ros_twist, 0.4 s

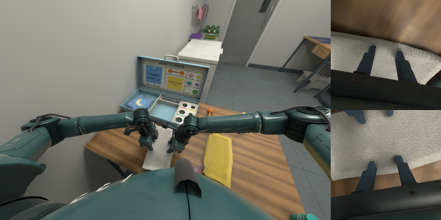R 376 26 26, 0 36 -93, 100 -2 0, 39. L 377 119 24, 0 -11 -99, 100 -1 1, 39. Base. Head 8 45. Camera 110 11 555, 70 10 -71, 14 -99 0

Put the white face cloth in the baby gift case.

right_twist: {linear: {x: 0.000, y: 0.000, z: -0.007}, angular: {x: 0.00, y: 0.00, z: 0.00}}
right_gripper: {position: 0.039}
left_twist: {linear: {x: 0.000, y: 0.000, z: -0.005}, angular: {x: 0.00, y: 0.00, z: 0.00}}
left_gripper: {position: 0.039}
cmd_vel: {linear: {x: 0.000, y: 0.000}, angular: {z: 0.000}}
head: {pan: 0.00, tilt: 0.00}
